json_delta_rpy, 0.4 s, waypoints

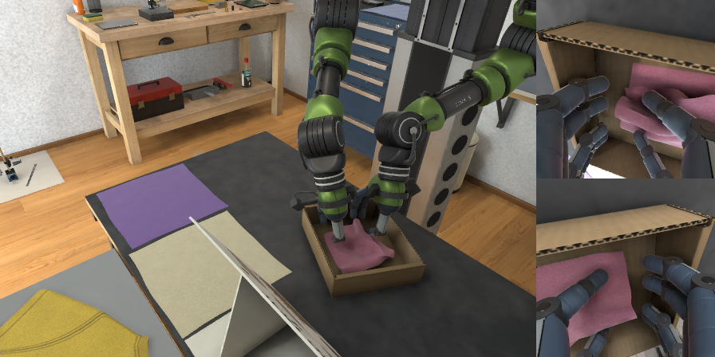R 367 170 31, -26 -18 -95, -31 -92 26, 35, tips 0 -27 146, 12 25 147, -12 25 147. L 297 195 31, 10 -31 -95, 31 91 -27, 34, tips 0 26 146, 12 -25 147, -12 -25 147. Base. Camera 826 645 617, -43 -70 -58, -86 51 1

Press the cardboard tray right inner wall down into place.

{"right": {"position": {"x": -0.5, "y": -0.3, "z": -1.8}, "rotation": {"roll": 0.0, "pitch": -0.1, "yaw": 0.0}, "grip": 0.28, "thumb": {"thumb_x": 0.0, "thumb_y": 0.1, "thumb_z": 0.0}, "index": {"index_x": 0.0, "index_y": 0.1, "index_z": 0.0}, "middle": {"middle_x": 0.0, "middle_y": 0.3, "middle_z": 0.1}}, "left": {"position": {"x": 0.5, "y": -0.6, "z": -3.8}, "thumb": {"thumb_x": 0.0, "thumb_y": 0.1, "thumb_z": -0.2}, "index": {"index_x": 0.0, "index_y": 0.1, "index_z": 0.1}, "middle": {"middle_x": 0.0, "middle_y": 0.1, "middle_z": 0.1}}, "base": {"forward": 0.2, "left": -0.1, "turn_left": 0.0}}
